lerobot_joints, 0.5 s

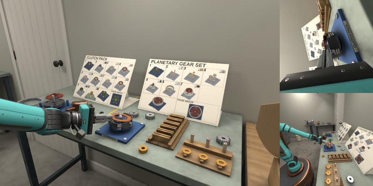R joints -20 -13 136 -103 51 34, 618 21 73, 84 -51 -19, -17 10 -98, 3. Camera 104 -405 406, 83 45 -32, 47 -88 -1
{"j1.pos": -19.9, "j2.pos": -13.3, "j3.pos": 136.3, "j4.pos": -103.0, "j5.pos": 51.5, "j6.pos": 33.6, "grip.pos": 2}

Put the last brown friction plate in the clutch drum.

{"j1.pos": -20.0, "j2.pos": -13.1, "j3.pos": 136.2, "j4.pos": -102.5, "j5.pos": 52.0, "j6.pos": 33.5, "grip.pos": 16}
